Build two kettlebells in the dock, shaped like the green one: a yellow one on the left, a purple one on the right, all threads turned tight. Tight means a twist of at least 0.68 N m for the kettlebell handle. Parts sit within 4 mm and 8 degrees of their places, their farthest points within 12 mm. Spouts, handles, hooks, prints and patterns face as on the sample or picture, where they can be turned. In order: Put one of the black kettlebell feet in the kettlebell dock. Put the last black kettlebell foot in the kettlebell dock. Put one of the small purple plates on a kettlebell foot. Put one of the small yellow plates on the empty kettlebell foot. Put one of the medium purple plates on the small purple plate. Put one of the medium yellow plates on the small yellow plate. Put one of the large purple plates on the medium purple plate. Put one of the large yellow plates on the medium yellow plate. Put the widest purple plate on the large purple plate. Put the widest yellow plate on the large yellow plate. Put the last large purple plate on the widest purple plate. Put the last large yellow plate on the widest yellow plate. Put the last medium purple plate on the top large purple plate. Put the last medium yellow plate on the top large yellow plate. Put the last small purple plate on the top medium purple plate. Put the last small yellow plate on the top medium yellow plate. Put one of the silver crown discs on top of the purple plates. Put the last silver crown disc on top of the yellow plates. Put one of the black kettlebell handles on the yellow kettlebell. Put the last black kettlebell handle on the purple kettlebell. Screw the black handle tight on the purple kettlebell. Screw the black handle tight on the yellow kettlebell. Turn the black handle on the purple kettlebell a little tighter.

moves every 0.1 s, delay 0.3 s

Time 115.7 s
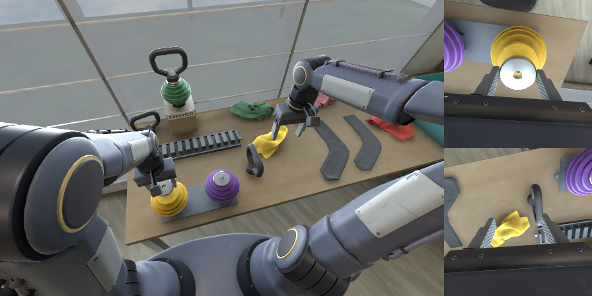C553 R554621353499600499402499482076e584541284 L452648319500600500404500472062e462532266

L499512499
L499512499
L499508499
hold
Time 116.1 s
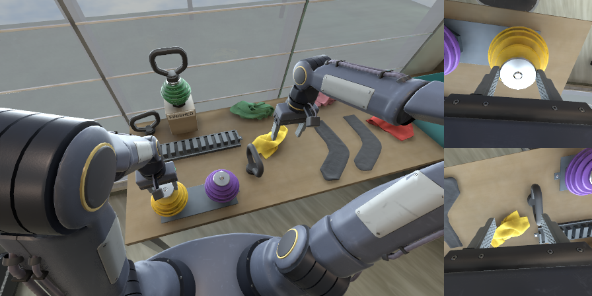C553 R554621353499600499402499482076e584541284 L451653319500600500404500472062e462534271

hold
R499499499501500500476 L500500499500500500514
hold
hold
hold
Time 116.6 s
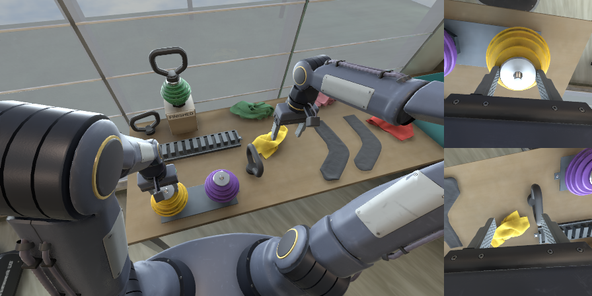C553 R554621353499600500402499482076e584541283 L451655319500600500404500472062e463534273

hold
hold
R499501499 L499498499
R494508501500499500500 L499489499
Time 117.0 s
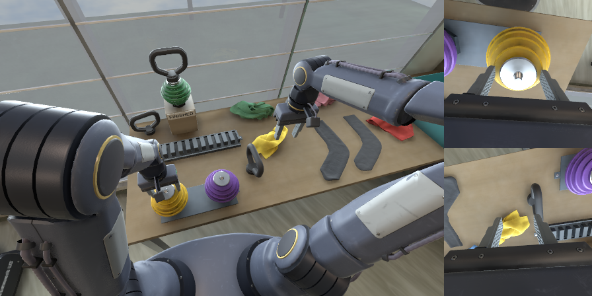C553 R554620353499600500402499482052e584540283 L451656319500600500404500472076e463534273

R487517504500498500500 L499479500
R477531508500497499500 L498470503501502500500
R469543511500496499500e505523543 L494468509501504502500
R465549512500496500500e502527549 L486478525503510504500e501500500
R466548512501496500500e497527547 L478493541505517507500
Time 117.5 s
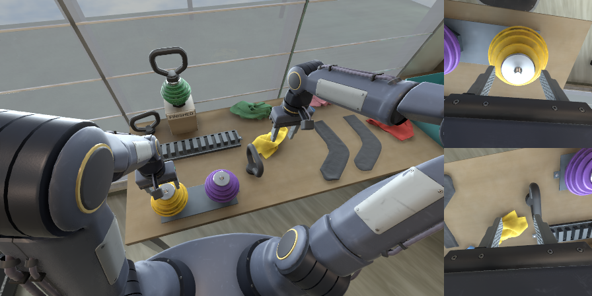C553 R549628355499600500402499480052e585544290 L451648319500600501404500473076e461532267

R475539509501497500500 L471503555506523509500
R486528504501498500500 L467505561507526510500
R495514500 L466504564508527510500
L467504564509527510500
